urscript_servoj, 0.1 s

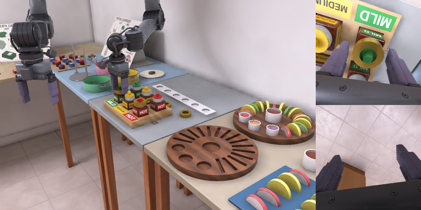R joints 18 2 0 83 13 -98 17, 546 -275 195, 5 0 -100, 50 87 3, 94. L joints -1 5 -33 93 -72 -86 -141, 275 30 86, 0 0 -100, -92 -40 0, 66. Torso joints 774. Base. Camera 1512 -165 573, -87 26 -42, 30 95 -3
servoj([0.3227, 0.0330, -0.0065, 1.4415, 0.2284, -1.7167, 0.2905]) # right
rq_move(0) # right
servoj([-0.0192, 0.0879, -0.5838, 1.6163, -1.2642, -1.5069, -2.4528]) # left
rq_move(77) # left
set_torso([0.774])
set_base([0.000, 0.000, 0.0000])

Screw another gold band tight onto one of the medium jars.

servoj([-0.1106, -0.0014, -0.4548, 1.6864, -1.2530, -1.6252, -2.3801]) # left
set_base([0.000, 0.000, 0.0001])
